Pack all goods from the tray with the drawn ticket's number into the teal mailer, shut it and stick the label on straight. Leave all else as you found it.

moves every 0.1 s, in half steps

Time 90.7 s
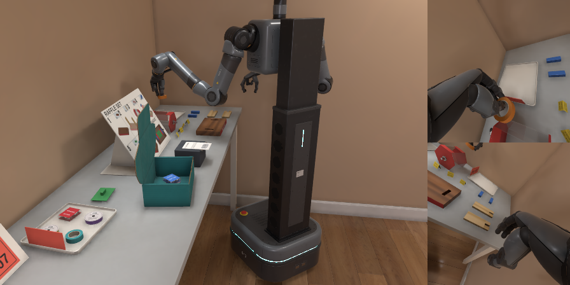C521 R551614771500600500407500536050t517514624i527580625m506580624r487540567e648597725 L423608720509600500545495411002t517462623i524443624m506444623r487458557e498597665

L550482376498496488500
L554486379498492488500e542506426
L552490377496482487500e547498410
L548494374494472489500e554490399
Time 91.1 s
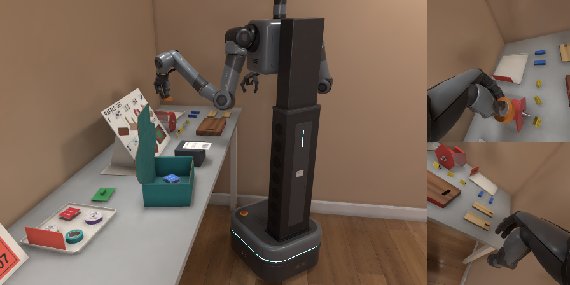C521 R551614771500600500407500536050t517514624i527580625m506580624r487540567e648597725 L433606693517598499554490416002t517462623i524443624m506444623r487458557e508599649

L542496373492466489500e559478394
L535498372491464491500e561466394
L527500371491464494500e563462407
L523502370490464496500e566456415
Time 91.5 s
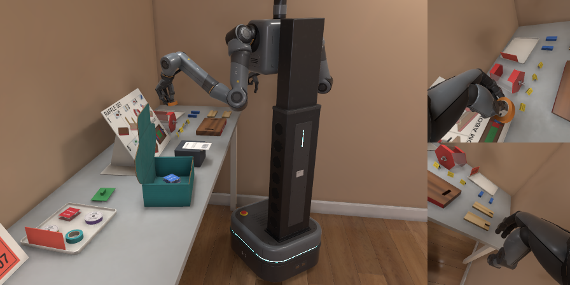C521 R551614771500600500407500536050t517514624i527580625m506580624r487540567e648597725 L441606665523597499574482435002t517462623i524443624m506444623r487458557e522593627

L520504372490464496500t501491497i499507497m500504499r500499500e570446418
L520506372490464498500e573436423
L525506368491462503500e579448452
L529506369491462505500e577468486
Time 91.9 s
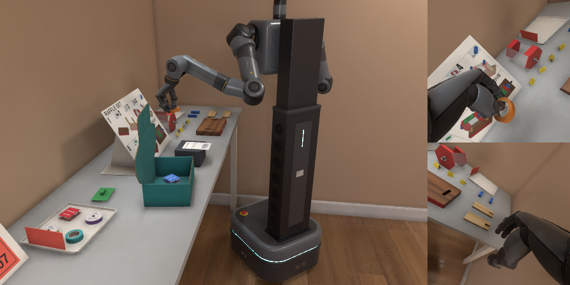C521 R551614771500600500407500536050t517514624i527580625m506580624r487540567e648597725 L445607636523597499589479459002t517462623i524443624m506444624r486457556e537581612

L535508372491462505500
L539510372491464507500
L540512375491464509500e571478513
L542514375493464509500e574450494
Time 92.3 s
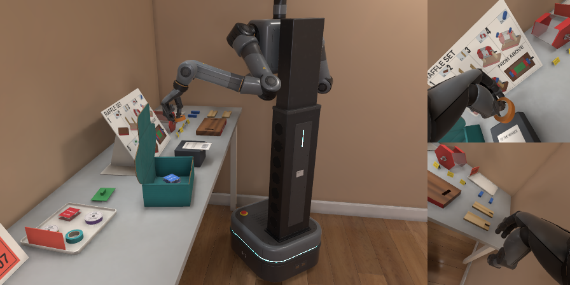C521 R551614771500600500407500536050t517514624i527580625m506580624r487540567e648597725 L454610609518598499598482487002t517462623i524443624m506444624r486457557e553576614

L540518377494464511500e571422475
L536520374494462511500e559418473
L531520371496462512500e536448488
L525518370496462512500e516482501
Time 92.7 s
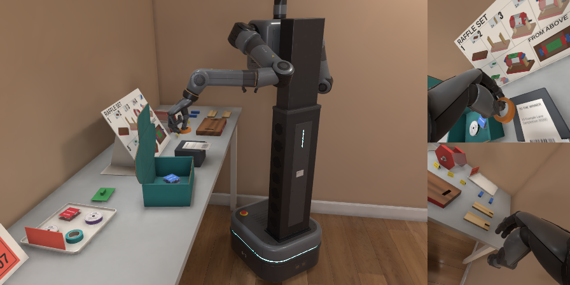C521 R552614771500600500407500536050t517514624i527580625m506580624r487540567e648597725 L461614580510599500598490516002t517462623i524443624m506444624r486457557e565562610

L514518371496462512500
L505518369496462512500
L495514364496462510500e452546498
L487508364496462510500e422572506
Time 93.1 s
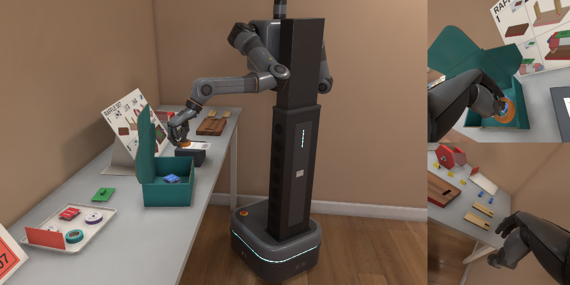C521 R552614771500600500407500536050t517514624i527580625m506580624r487540567e648597725 L462617551503600500590498543002t517462623i524443624m506444624r486457557e561565609

L479510367497460508500e398572504
L475510375499462504500e397538486
L478508399500470502500e417508475
L481504426498478502500
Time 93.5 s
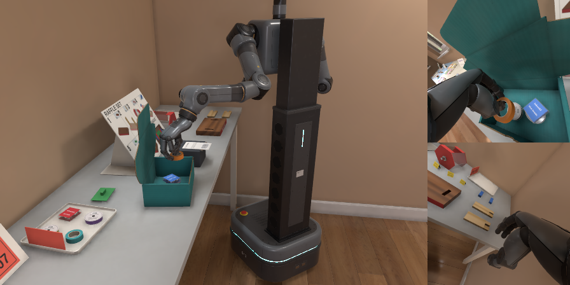C521 R551614771500600500407500536050t517514624i527580625m506580624r487540567e648597725 L458619527500600501577500564002t517462623i524443624m506444624r486457557e541573606

L488500464
L493500493498496500500
L495500503
hold
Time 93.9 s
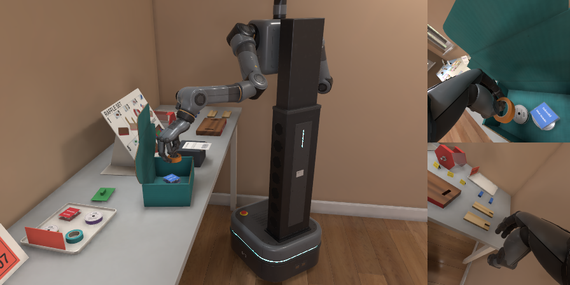C521 R551614771500600500407500536050t517514624i527580625m506580624r487540567e648597725 L457619524500600500574500567002t517462623i524443624m506444624r486457557e537572604

hold
hold
hold
L500502502
hold
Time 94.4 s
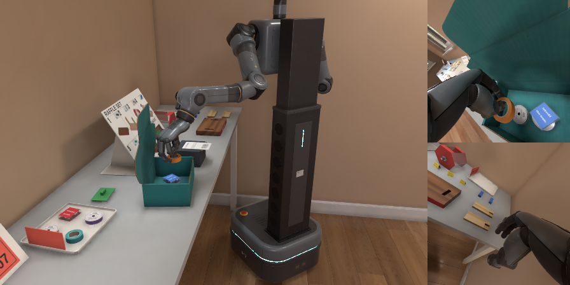C521 R551614771500600500407500536050t517514624i527580625m506580624r487540567e648597725 L457619524500600500574500567002t517462623i524443624m506444624r486457557e537573604

hold
hold
L497518495
L494540489
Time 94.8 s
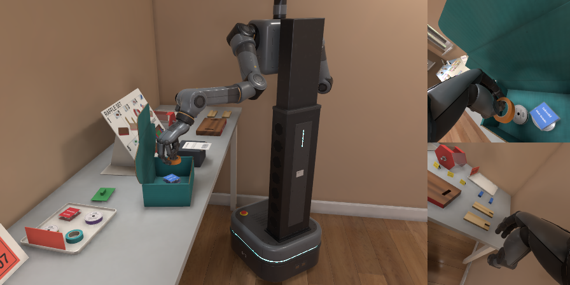C521 R552614771500600500407500536050t517514624i527580625m506580624r487540567e648597725 L457622524500600500574500567002t517462623i524443624m506444624r486457557e536573604

L492564487502500502500
L490578484
L494578489
L497564495
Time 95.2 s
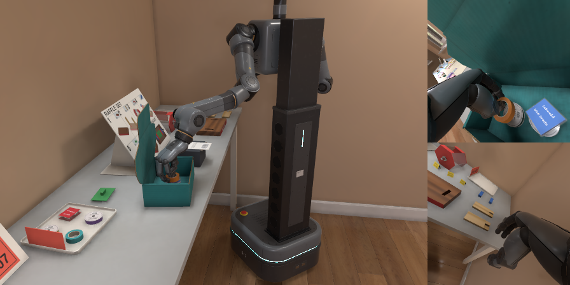C521 R551614771500600500407500536050t517514624i527580625m506580624r487540567e648597725 L455638521500600501574500567002t517462623i524443624m506444624r486457557e529574605

L500548500
L500532500t500493498i500505499m500503499
L500516500t500498499i500502499m500501499
L500506500t500501500i500499500m500499500
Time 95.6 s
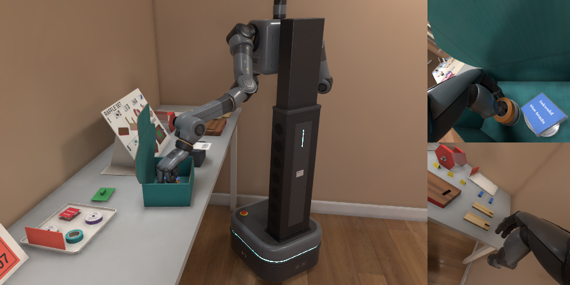C521 R551614771500600500407500536050t517514624i527580625m506580624r487540567e648597725 L455644522499600500574500567003t517463623i524443624m506443624r486457557e526575606

Lt500501500
Lt500501500i500498500m500498500
Lt500502500i500498500m500497500
Lt500505500i500495500m500494500r500501502
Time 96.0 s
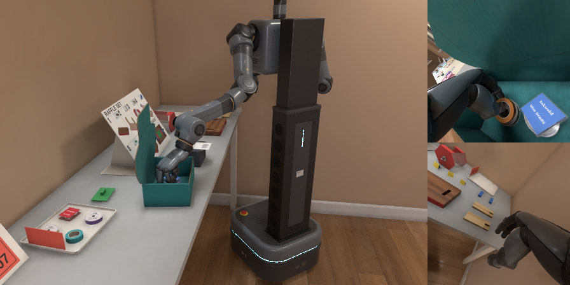C521 R551614771500600500407500536050t517514624i527580625m506580624r487540567e648597725 L455644522499600500574500567008t517465623i525441624m506440624r486457557e526575606

Lt500506500i500495500r500501505
Lr500501505
Lm500498500r500501506
L500498500i500499500r500501505
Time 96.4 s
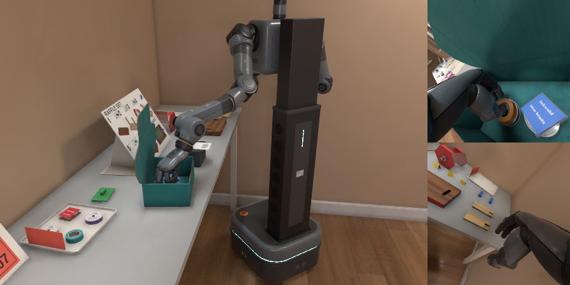C521 R551614771500600500407500536050t517514624i527580625m506580624r487540567e648597725 L455644522499600500574500567017t517470623i525436624m506436624r487459563e526575606

L500488500r500501504
L502472502t500501501
L507448505r500500501
L513430510r500500501
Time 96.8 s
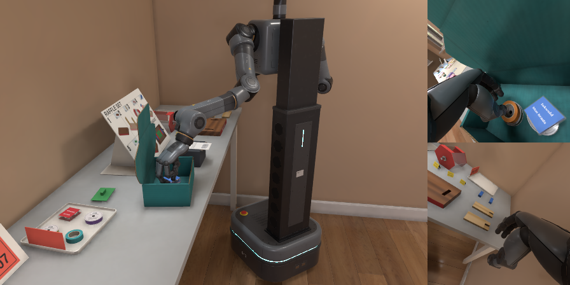C521 R551614771500600500407500536050t517514624i527580625m506580624r487540567e648597725 L456636522499600500574501567019t517471624i525436624m506435624r487460566e529575606

L517414519500502500500
L521412534500508498500
L526432565500520498500
L527456597501534496500
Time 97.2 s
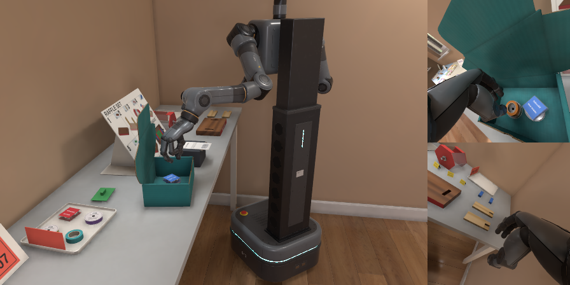C521 R551614771500600500407500536050t517514624i527580625m506580624r487540567e648597725 L461620532500600499581500559019t517471624i525436624m506435624r487460567e543574607

L526474619503542492500e569512539
L522482629504546490500e556514543
L513486634504550488500e549506536
L503486634504550486500
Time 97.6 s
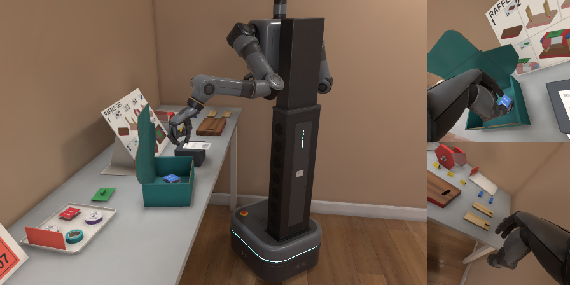C521 R551614771500600500407500536050t517514624i527580625m506580624r487540567e648597725 L465615559506600499596494528019t517471624i525436624m506435624r487460567e556576615

L494488637506548485500
L487488636506548485500e525470486
L477490634508548485500e519440456
L473492633510548485500e494462461
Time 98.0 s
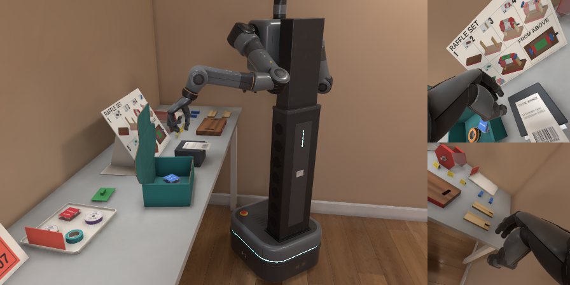C521 R552614771500600500407500536050t517514624i527580625m506580624r487540567e648597725 L461611588516599498598484493019t517471624i525436624m506435624r487460567e562569613

L467494630510546485500e459524493
L459492629510546487500e439546500
L455488629511548492500e435528490
L456488627511548494500e432516481
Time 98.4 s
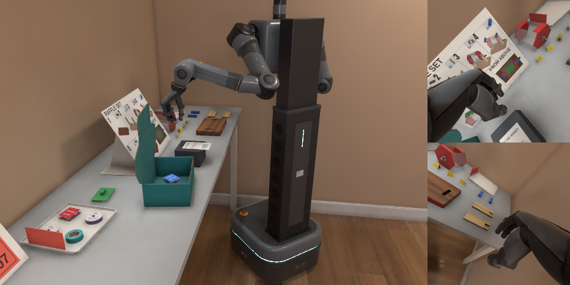C521 R551614771500600500407500536050t517514624i527580625m506580624r487540567e648597725 L453609616523597498588479458019t517471624i525436624m506435624r487460567e551574611

L458488623513546496500
L460490625512546500500
L464490626512546504500
L467492628511546506500
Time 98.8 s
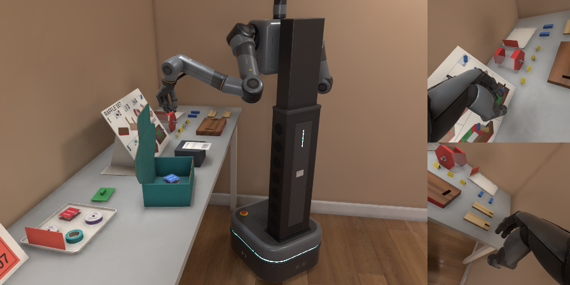C521 R551614771500600500407500536050t517514624i527580625m506580624r487540567e648597725 L444606643521598498569484429019t517471624i525436624m506435624r487460567e535577608

L476492628511546508500
L484494629511544510500
L489494632510546512500
L495494631508546511500e434520530
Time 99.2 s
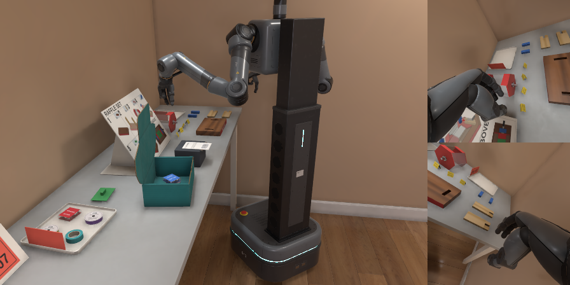C521 R551614771500600500407500536050t517514624i527580625m506580624r487540567e648597725 L440605672513599499541493409019t517471624i525436624m506435624r487460567e520581611

L503494632506538513500e440520535
L512492629506528513500e446518534
L518490630504516511500e452520537
L522490629502506511500t500503500i500497501m500497501e454520545
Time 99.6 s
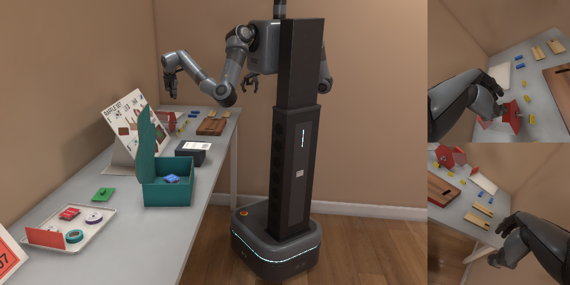C521 R551614771500600500407500536050t517514624i527580625m506580624r487540567e648597725 L443603700505600499524498403019t517471624i525436624m506435624r487460567e507585619

L526490630502500511500t500505500i501494501m500495501
L529490624503498507500m500495500
L525490599i500497500
L517494572502500502500
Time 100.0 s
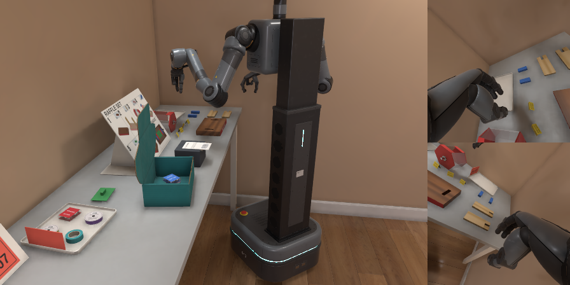C521 R551614771500600500407500536050t517514624i527580625m506580624r487540567e648597725 L448601724500600499524499403029t517476624i526430625m506430624r487460567e497588630

L508496538
hold
hold
hold
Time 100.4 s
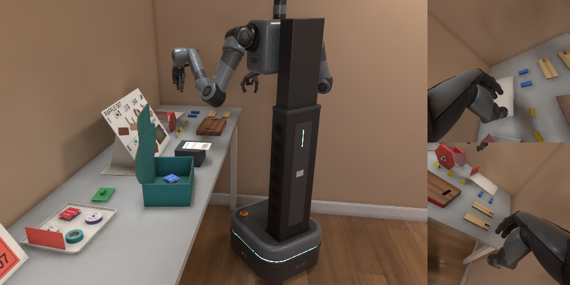C521 R551614771500600500407500536050t517514624i527580625m506580624r487540567e648597725 L449601727500600500524500403029t517476624i526430625m506430624r487460567e495589633

hold
hold
B499500500
B495500499
B489500497
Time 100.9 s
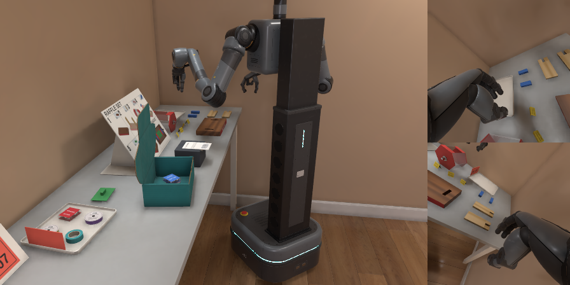C521 R552614770500600500407500536050t517514624i527580625m506580624r487540567e648597724 L449601727500600500524500403029t517476624i526430625m506430624r487460567e495589633

B482500495
B476500493
B470500492
B465500491
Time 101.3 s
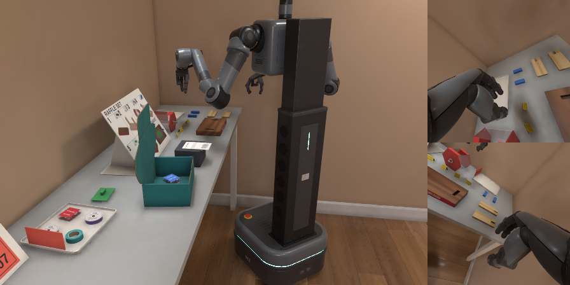C521 R559614760500600500407500538050t517514624i527580625m506580624r487540567e654597714 L456601719500600500522500402029t517476624i526430625m506430624r487460567e499589625

B460500490
B456501489
B451501487
B446501487
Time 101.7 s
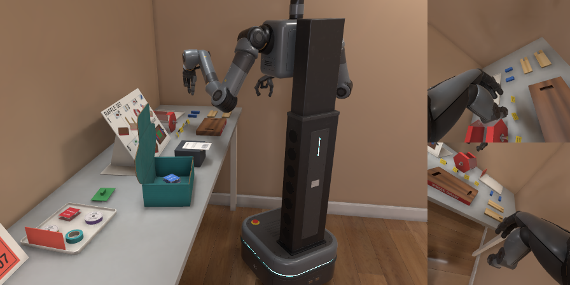C521 R572614744500600500409500541050t517514624i527580625m506580624r487540567e664597695 L467601706500600500518500402029t517476624i526430625m506430624r487460567e506589612

B441501487
B439501486
B436501485
B432501484
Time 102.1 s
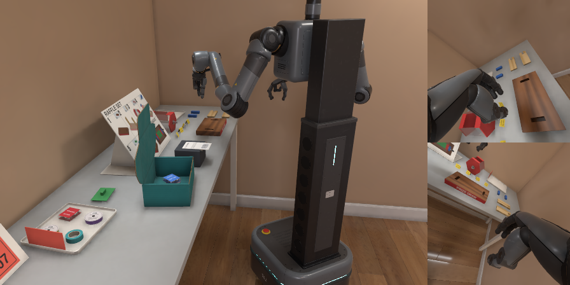C521 R587614720500600500411500545050t517514624i527580625m506580624r487540567e677597668 L481601687500600500514500401029t517476624i526430625m506430624r487460567e516589592

B429501483
B429501483
B428501483
B426501482
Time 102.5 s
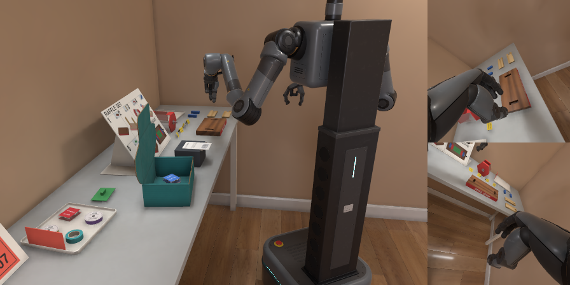C521 R604614691500600500413500550050t517514624i527580625m506580624r487540567e691597635 L496601664500600500509500400029t517476624i526430625m506430624r487460567e526589567

B426501481
B427501481
B426502482
B427501483
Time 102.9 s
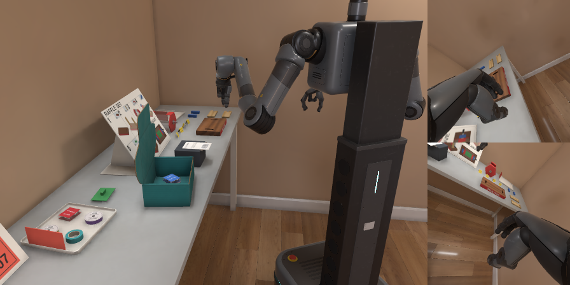C521 R620614662500600500416500555050t517514624i527580625m506580624r487540567e703597601 L511601641500600500503500400029t517476624i526430625m506430624r487460567e535589542

B430501484
B432501484
L500502502 B435501483
B437501485
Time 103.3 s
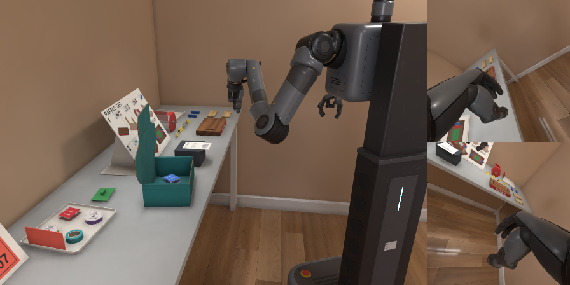C521 R633614634500600500419500559050t517514624i527580625m506580624r487540567e713597568 L522601618500600500498500400029t517476624i526430625m506430624r487460567e542589518

B441501486
B444501486
B449501488
B455501490
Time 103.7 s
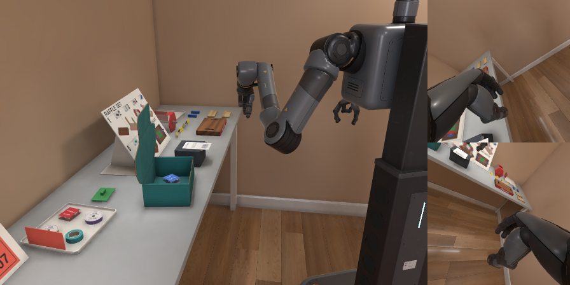C521 R642614611500600500422500562050t517514624i527580625m506580624r487540567e720597541 L531601600500600500494500400029t517476624i526430625m506430624r487460567e547589498

B459501491
B464501492
B469500494
B475500496
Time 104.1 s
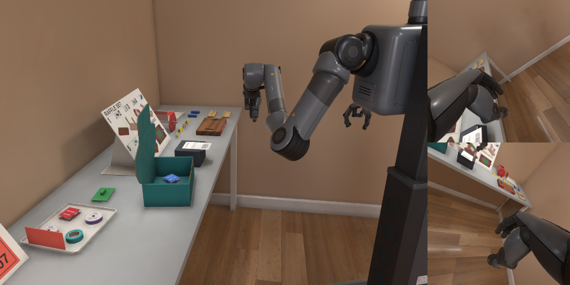C521 R647614596500600500423500564050t517514624i527580625m506580624r487540567e724597523 L536601587500600500492500400029t517476624i526430625m506430624r487460567e550589485

B481500496
B487500495
B493500497
B498500500
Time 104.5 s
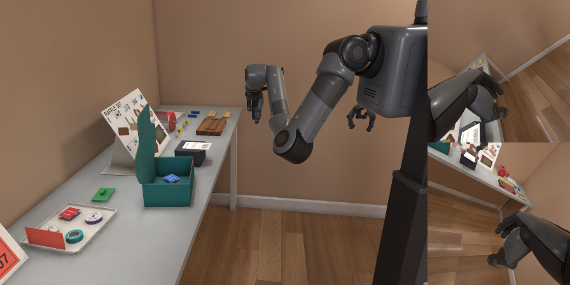C521 R649614591500600500424500564050t517514624i527580625m506580624r487540567e725597516 L538601584500600500491500400029t517476624i526430625m506430624r487460567e551589480

B502500505
B506500513
B509501522
B512501530
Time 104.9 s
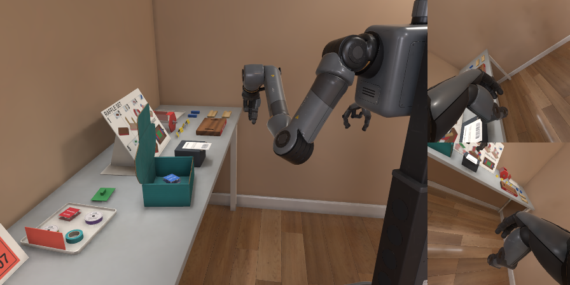C521 R644614594500600500421500561050t517514624i527580625m506580624r487540567e724597521 L533601581500600500496500400029t517476624i526430625m506430624r487460567e551589478

L498500500 B515501537
R498500500 L498500500 B518501543
B520501549
L498502500 B523501555
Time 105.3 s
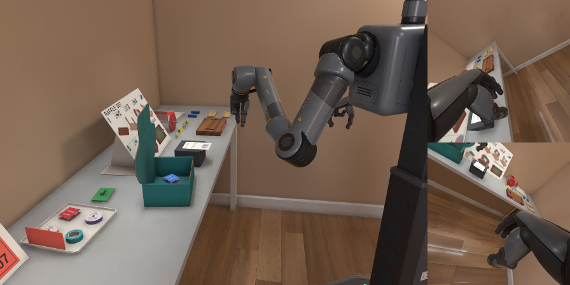C521 R627614601500600500413500549050t517514624i527580625m506580624r487540567e717597539 L519601572500600500510500400029t517476624i526430625m506430624r487460567e552589473

B525502561
R498500502 B527502566
L498500500 B528502569
B530502572
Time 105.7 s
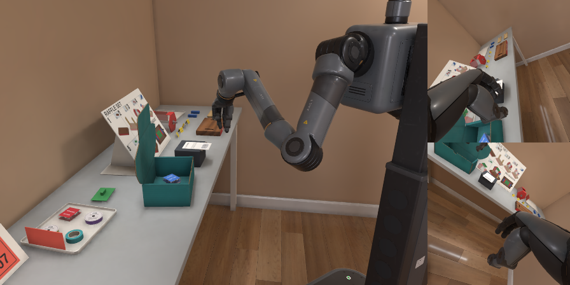C521 R602614606500600500405500530050t517514624i527580625m506580624r487540567e703597563 L502601556500600500530500405029t517476624i526430625m506430624r487460567e554589466

B531503577
B533503581
B533503582
R498500498 B533503580
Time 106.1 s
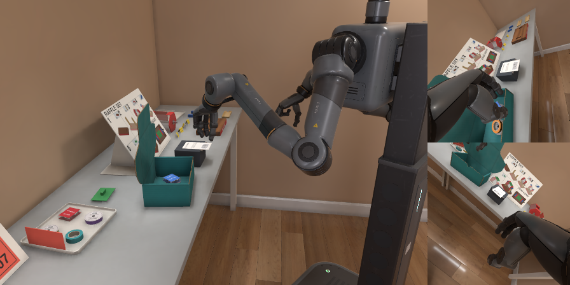C521 R571614606500600500400500506050t517514624i527580625m506580624r487540567e680597589 L487601533500600500553500415029t517476624i526430625m506430624r487460567e559589458

L500500498 B534503582
B534503582
B533503581
B531503578
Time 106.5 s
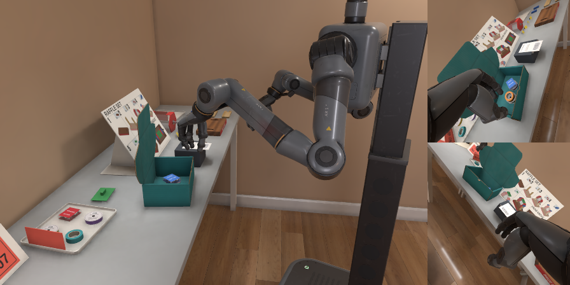C521 R541614598500600500402500481050t517514624i527580625m506580624r487540567e651597608 L477601506500600500572500431029t517476624i526430625m506430624r487460567e566589452

B531503576
B529503573
R500500500 B528503568
B526503563
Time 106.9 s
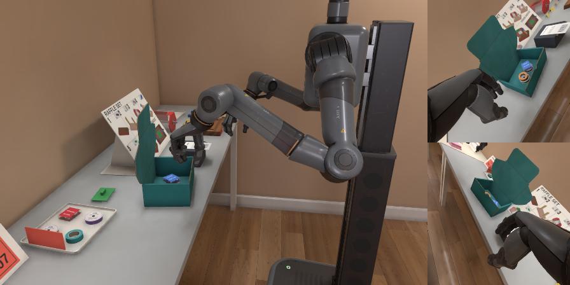C521 R516614584500600500409500459050t517514624i527580625m506580624r487540567e621597619 L475601480500600500586500448029t517476624i526430625m506430624r487460567e574589447

B524502557
B521502551
L502500502 B519502545
B516502540
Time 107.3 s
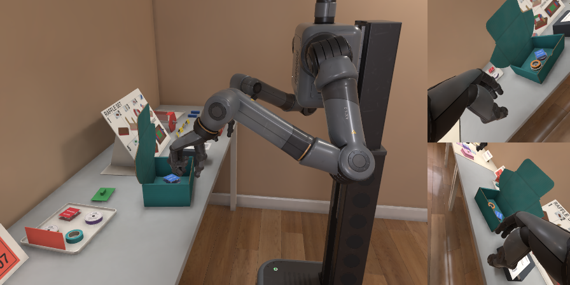C521 R501614571500600500416500445050t517514624i527580625m506580624r487540567e597597623 L477601463500600500593500463029t517476624i526430625m506430624r487460567e580589445

B514502532
R502500502 L500498500 B511501524
B507501518
L500498502 B504501511
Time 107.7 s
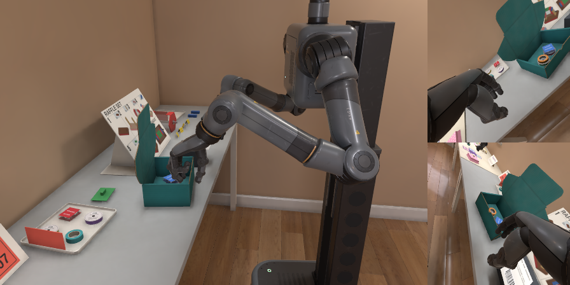C521 R495614566500600500420500440050t517514624i527580625m506580624r487540567e586597623 L477601455500600500595500469029t517476624i526430625m506430624r487460567e582589445

hold
R502498500
hold
hold
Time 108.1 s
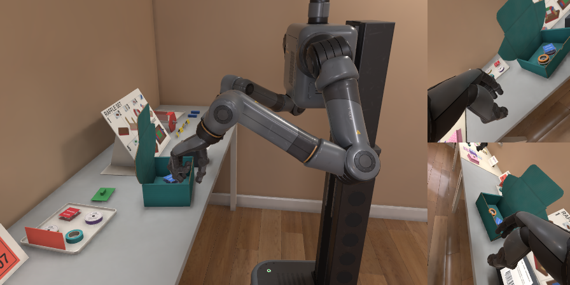C521 R495614565500600500420500440050t517514624i527580625m506580624r487540567e585597623 L478601455500600500595500469029t517476624i526430625m506430624r487460567e582589445

hold
R498498500i500499500 L498500502 B500500500
R485492492500504502500t500506500i499494500m500494500 L491500505506496501500
R468484483499508504500t500510500i500495500m500490500 L478498511514492500500
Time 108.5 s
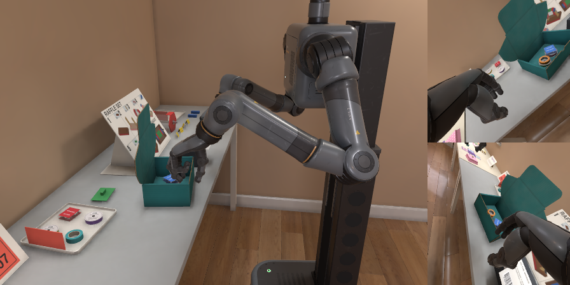C521 R493613564499600500419499441045t517516624i526577625m506577624r487540567e584597622 L476601456500600503596501471029t517476624i526430625m506430624r487460567e581589445

R444470471499512506500t500505500i499494500m500495500 L460498522524484500500
R425452460499516508500t500504500i499494500m500495500 L447496530534478501500
R420434457496520512500t500499500i500498500m500499500 L438496535538476502500
R422422455496524515500t500505499i500497499m500497499r500500499 L434494536540474500500
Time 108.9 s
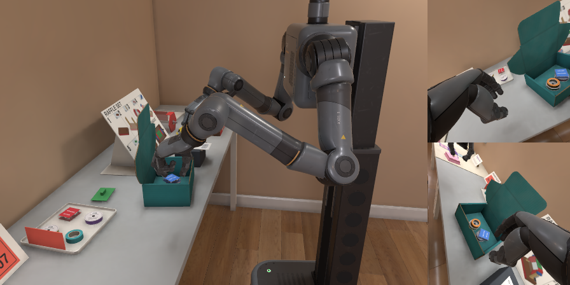C521 R477601556492600498412492453034t517521624i526572625m506572624r487540567e567599614 L464600464497596528599506488029t517476624i526430625m506430624r487460567e572593450

R432412457495524519500t500501500i500499500m500498500r500499500e416492458 L435492538542474501500
R438404460493524521500t500504500i500496500m500498500r500500499e409480475 L435492540544474501500
R439404462493524521500t501509498i500494499m500496499r500500498e402468494 L435494542542474501500
R439406464493526521500t500501500i500500499m500500501r500501500e402460491 L434496544540476500500
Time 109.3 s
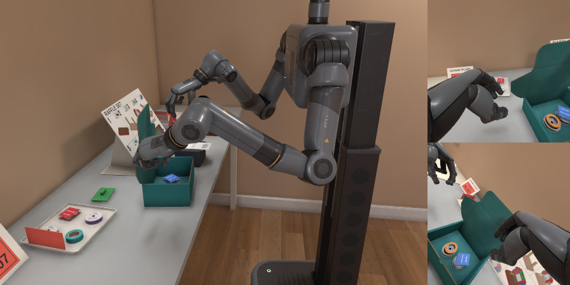C521 R462581547477597497407477470023t517528623i525567624m506568624r487540565e547596608 L450598474490582556599506509029t517476624i526430625m506430624r487460567e562597460

R431412465493528521500i500502500r500500501e403452489 L434496544541476498500
R425424462493528521500m500502501e407444487 L440496543539478498500
R415448464493528519500e417440487 L456498536531484499500e479502527
R414474468494528515500t500499500e429440491 L472500524520490501500e494498501
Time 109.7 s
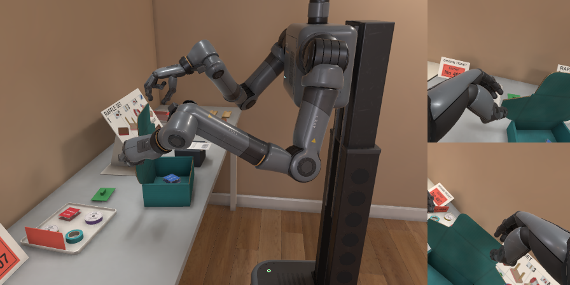C521 R444567539463593498408463492029t517524623i526570625m506570625r487540567e527584605 L438597483483566573597500523029t517476624i526430625m506430624r487460567e554598469

R431494477496522510500t500499500e451456488 L486500510508494501500e499498492
R454504487499514506500 L498500502502498500500
R479506495
R494502499
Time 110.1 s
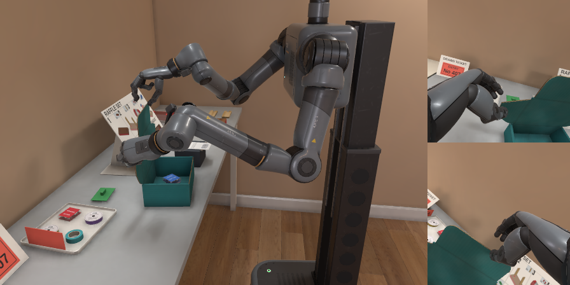C521 R435567537459591501409459501030t517524623i526570625m506570625r487540567e520577602 L437597484481564574597500525029t517476624i526430625m506430624r487460567e554598467

hold
hold
hold
L500500500
hold
